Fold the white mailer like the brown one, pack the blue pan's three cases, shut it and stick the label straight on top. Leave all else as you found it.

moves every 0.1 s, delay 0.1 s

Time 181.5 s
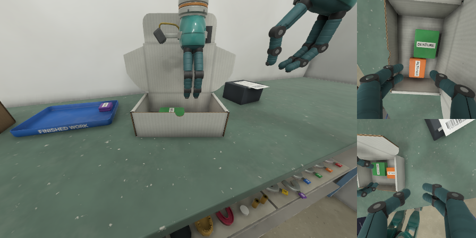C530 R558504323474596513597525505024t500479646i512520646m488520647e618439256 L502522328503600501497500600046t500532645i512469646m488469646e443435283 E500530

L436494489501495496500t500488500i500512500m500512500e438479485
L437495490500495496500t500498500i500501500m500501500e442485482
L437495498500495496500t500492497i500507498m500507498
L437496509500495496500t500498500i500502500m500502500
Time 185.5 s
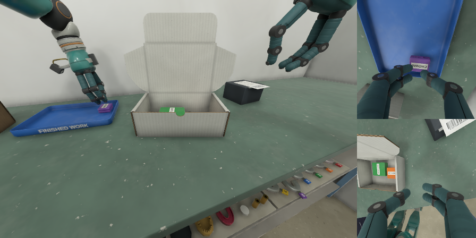C530 R558504323474596513597525505024t500479646i512520646m488520647e618439256 L433536350522598499475507597024t500521645i512480647m488480647e408455281 E500530

L498488501504499501500t500518500i500483500m500482500
L497489501504499501500
L498490500503499501500i500495500
L499493500
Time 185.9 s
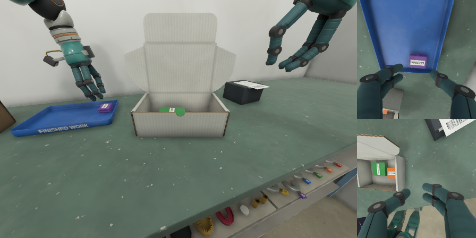C530 R558504323474596513597525505024t500479646i512520646m488520647e618439256 L432531351520598505473501596058t500538645i512464647m488463647e405450278 E500530

L500497500501500500500
hold
hold
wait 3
L500512501500502500500
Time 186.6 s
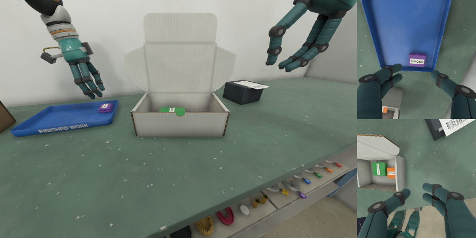C530 R558504323474596513597525505024t500479646i512520646m488520647e618439256 L432530351520598505473500596059t500539645i512463647m488463647e404450278 E500530

L500524502500504500500
L500529501
L500526501
L499521500
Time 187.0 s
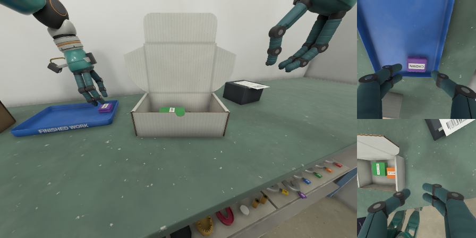C530 R558504323474596513597525505024t500479646i512520646m488520647e618439256 L432539351521598504477500597059t500539645i512463647m488463647e406457280 E500530

L500516499
L500508500
hold
hold
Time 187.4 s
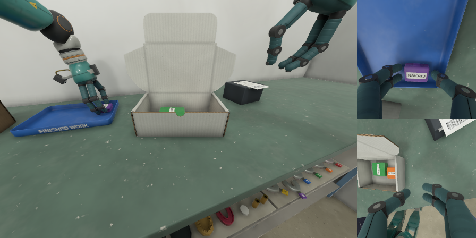C530 R558504323474596513597525505024t500479646i512520646m488520647e618439256 L432545351521598505477500597059t500539645i512463647m488463647e406459280 E500530

L500500500t500496500i500504500m500504500
Lt500488500i500512500m500512500
Lt500495499i500504499m500504499
Lt500498500i500502500m500502500
Lt500495499i500504499m500504499
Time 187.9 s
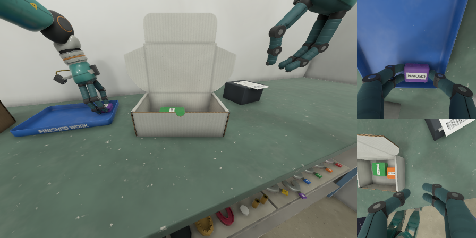C530 R558504323474596513597525505024t500479646i512520646m488520647e618439256 L432545351521598505477500597048t500533645i512468647m488468647e406459280 E500530

Lt500485497i500511498m500511498
Lt500478494i500518496m500518496
Lt500478493i500518495m500518495
Lt500478493i500518495m500518495
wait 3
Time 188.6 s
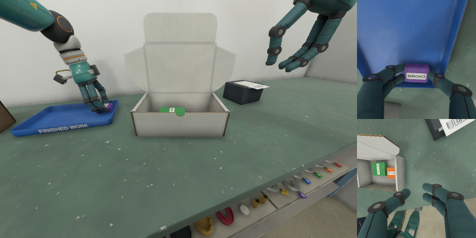C530 R558504323474596513597525505024t500479646i512520646m488520647e618439256 L432545351521598505477500597044t500531645i512470646m488470646e406459280 E500530

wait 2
L500475500
L500450500
L501437499500501500500e497463491
L503443494500504500500e499467492
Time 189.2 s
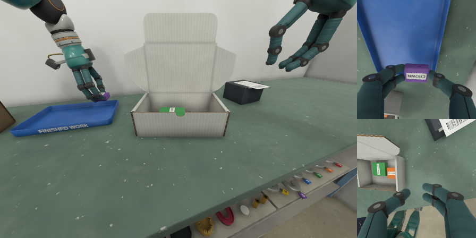C530 R558504323474596513597525505024t500479646i512520646m488520647e618439256 L432528351521598505477500597044t500531645i512470646m488470646e405449278 E500530

L512456485500513501500
L521471476500522501500
L527489470499527500500
L528496468499530500500
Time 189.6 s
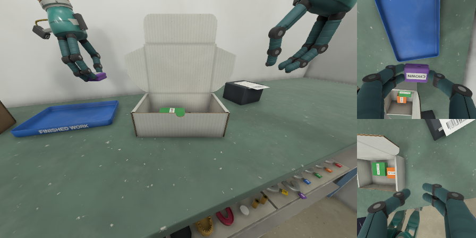C530 R558504323474596513597525505024t500479646i512520646m488520647e618439256 L440514342521598499505500600044t500531645i512470646m488470646e403440274 E500530

L529500467500531500500
L529499467500530500500
L530500468500530500500
L532501472499530500500
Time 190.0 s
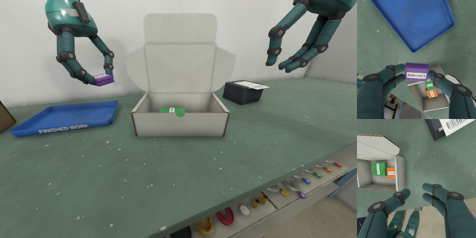C530 R558504323474596513597525505024t500479646i512520646m488520647e618439256 L452514327518598490549500587044t500531645i512470646m488470646e402437272 E500530

L535503481499530500500
L540505490499530500500e527502515
L543507497500530500500
L544507500500530500500
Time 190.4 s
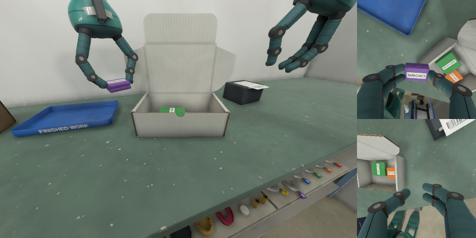C530 R558504323474596513597525505024t500479646i512520646m488520647e618439256 L469516322512598483582500557044t500531645i512470646m488470646e413438278 E500530

L544507501500530500500
L544508501500530500500
L543508501500528500500
L538506501500525500500
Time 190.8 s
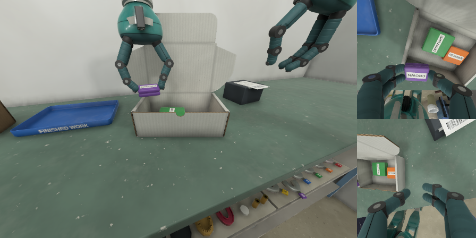C530 R558504323474596513597525505024t500479646i512520646m488520647e618439256 L487519322503598479599500516044t500531645i512470646m488470646e431444285 E500530

L525504501500517500500
L511502501500508500500
L503501500
L501500500501501499500
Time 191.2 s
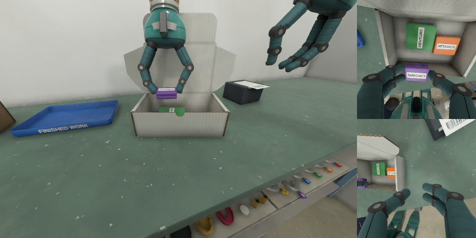C530 R558504323474596513597525505024t500479646i512520646m488520647e618439256 L494520322500598479600500500044t500531645i512470646m488470646e439447286 E500530

hold
L500500500500500500500
L500500500
hold
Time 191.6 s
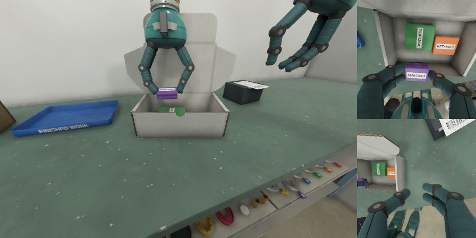C530 R558504323474596513597525505024t500479646i512520646m488520647e618439256 L494520322500598479600500499044t500531645i512470646m488470646e439447286 E500530

hold
L500513497
L499527495
L499534496
L499533500e503515503
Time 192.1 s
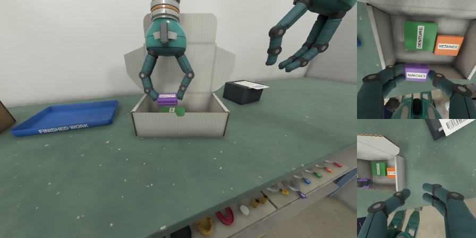C530 R558504323474596513597525505024t500479646i512520646m488520647e618439256 L494528321500598479600500499044t500531645i512470646m488470646e438451287 E500530

L500533500e505515502
L500532500
L500525500
L499517500t500483495i500514497m500513497
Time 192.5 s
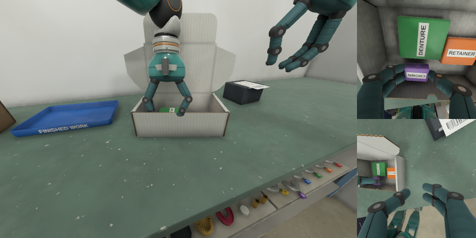C530 R558504323474596513597525505024t500479646i512520646m488520647e618439256 L494542321500598479600500499044t500531645i512470646m488470646e440458288 E500530

L500507501t500494499i500505499m500505499
Lt500501500i500499500m500499500
Lt500502500i500498500m500498500
Lt500503500i500497500m500497500
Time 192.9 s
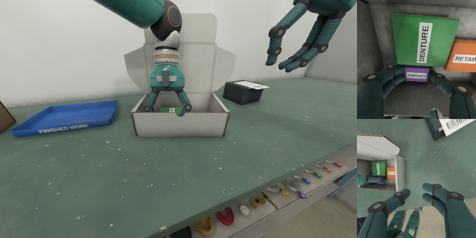C530 R558504323474596513597525505024t500479646i512520646m488520647e618439256 L494544321500598479600500499047t500533645i512469646m488469646e441459288 E500530

Lt500504500i500496500m500496500
Lt500504500i500495500m500495500
L500500500
Li500498500m500498500
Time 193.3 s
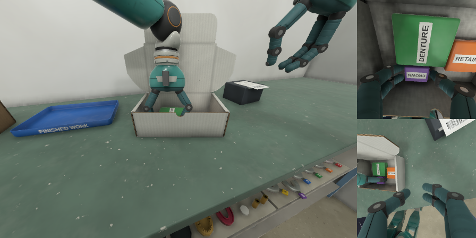C530 R558504323474596513597525505024t500479646i512520646m488520647e618439256 L494545321500598479600500499055t500537645i512464646m488464646e441459288 E500530

hold
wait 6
R496495506498514500500 L500487500
R491489512496528500500e487489509 L500474500
R489486514495533500500e482485511 L500467500
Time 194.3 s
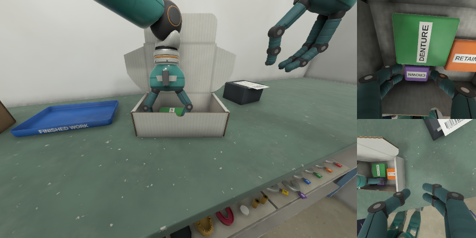C530 R557503325476596515596526491024t500479646i512520646m488520647e615437258 L494541321500598479600500500057t500538645i512463646m488463646e440456288 E500530

R489488514495533499500 L499467499
R490488514495533499500 L500465500
R490488514495533500500 L499467500500498500500t500496500i500504500m500504500
R490487514496533500500 L492468505502487501500t500488500i500512500m500512500
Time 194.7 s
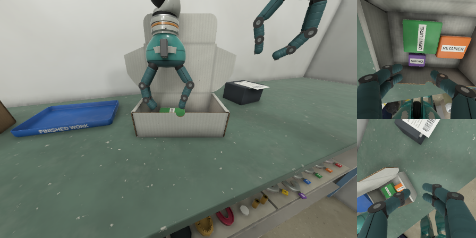C530 R553497331485597517580522444024t500479646i512520646m488520647e607432263 L494526321500598479600500500057t500538645i512463646m488463646e438448286 E500530

R489487514496533499500 L483470510504475501500t500488500
R489488514495533499500e471488513 L479471512504470501500t500488500i500512500m500512500
R489487515495533499500 L479470513504469501500t500498500i500502500m500502500
R490487515495533500500 L480470513505468502500t500491498i500507499m500507499e485475489
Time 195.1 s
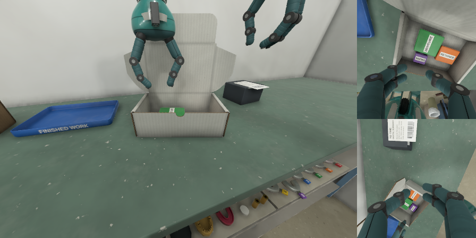C530 R549492337494599515544516412024t500479646i512520646m488520647e595428269 L487513325505599486594501535032t500525645i512476647m488476646e430439283 E500530

R489490516495532500500 L480471512505468502500t500499500i500501500m500501500e487475488
R483498523497526499500 L480471512505469502500t500491498i500507499m500506499
R477505529498518499500 L480471512505469502500t500500501i500502501m500502501
R484508520498510500500 L479474515504468502500t500496499i500504499m500504499
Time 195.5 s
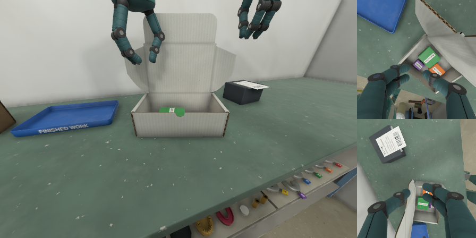C530 R542489346500599510504510401024t500479646i512520646m488520647e578430277 L478501331506600496567499574023t500520644i512480646m488479646e424429278 E500530

R494503508500503500500 L480475518504468501500t500489497i500509498m500509498
L481479521505469502500t500502501i500499500m500500501
L482485525505470502500i500498501m500498501
L484496531504476501500
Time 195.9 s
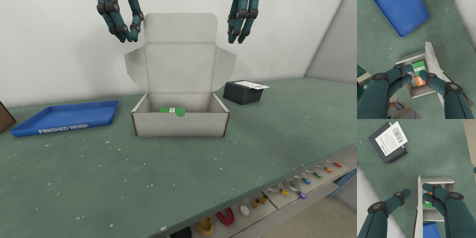C530 R539490349500600510498510400024t500479646i512520646m488520647e575431278 L470491340503600505526494596015t500515644i512484645m488484646e424425276 E500530

L488505534503483501500
L494506525501490501500t500501500
L498502512501495501500i500499500
L500500503
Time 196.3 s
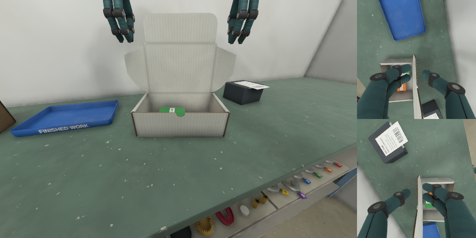C530 R540491350500600510499510400024t500479646i512520646m488520647e575431278 L465491351501600509504491600023t500521646i512481647m488480647e430430279 E500530

L500500501
hold
hold
hold
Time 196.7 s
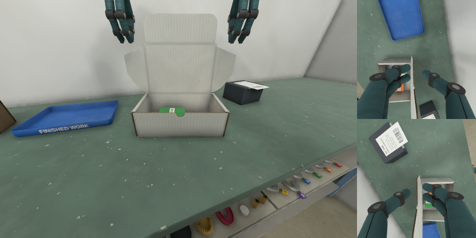C530 R540490349500600510499510400024t500479646i512520646m488520647e575431278 L465492352500600510503490599024t500521645i512480647m488480647e431430280 E500530

hold
hold
hold
R499514501499500500500t500506500i500495500m500495500 L499514499499499500500t500495500i500505500m500505500
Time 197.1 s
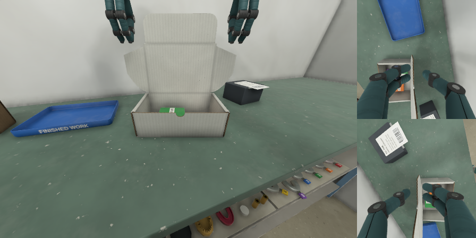C530 R540490349500600510499510400024t500479646i512520646m488520647e575431278 L465491352500600510503490599024t500521645i512480647m488480647e431430280 E500530

R498528502498499500500 L498528498498498500500
R498536502498498500500 L497536497498497500500
R498531502498498500500t500504498m500497499 L497531498498498500500t500496499i500504499m500504499e496508502
R498519500t500510496i500493498m500492498 L498519498499499500500t500497500i500503500m500503500
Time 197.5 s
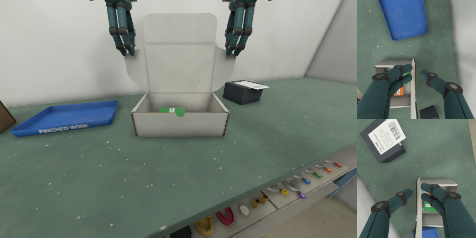C530 R539502350500600507501507400014t500484646i512516646m488515647e575437281 L464503351500600507500493600014t500516645i512485647m488485647e429434281 E500530

Rt500505500i500495500m500495500 Lt500496500i500505500m500505500
R500499500t500502501 Lt500496500
Rt500500502i500497501m500497501 Lt500496500i500505500m500505500
Rt500503501i500496501m500496501 Lt500496500i500505500m500505500
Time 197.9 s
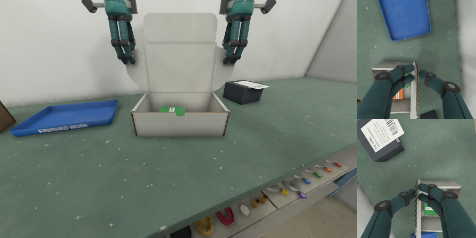C530 R538504350500600507501507400004t500490645i512511646m488511646e575438281 L464505351500600507500493600006t500512645i512489646m488489646e429434282 E500530

Ri500495500m500495500 Lt500496500i500505500m500505500
Rt500505500i500495500m500500499 L500500500t500498500i500505500m500502500
Rt500505498i500495498m500495498 Lt500495497i500504498m500504498
Rt500513493i500490495m500489495 Lt500487493i500509495m500510495
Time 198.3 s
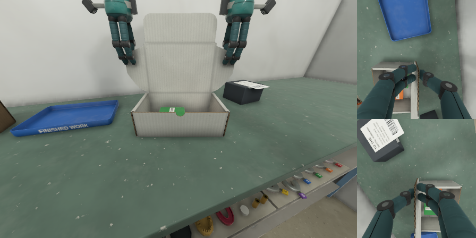C530 R538505350500600507501507400000t500492646i512508648m488509647e575438281 L464506350500600507500493600000t500510646i512493647m488492647e429434282 E500530

Rt500520488i500484491m500483492 Lt500480489i500514492m500515492
Rt500520488
Ri500484492m500483492 Lt500481490i500514493m500515493
Le495507501
